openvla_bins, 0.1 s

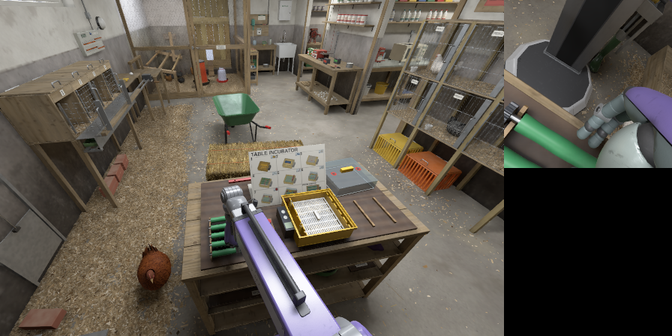R -51 303 830, -3 57 82, 12 82 -56, 30, tips 15 25 122, 24 70 123, 6 70 123, -9 32 78, -18 32 70. Base. Camera 1696, 0 -79 -62

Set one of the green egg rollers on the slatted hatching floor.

125 131 129 129 125 126 84 128 128 128 128 128 128 128 128 128 128 128 128 128 128 128 128 128 128
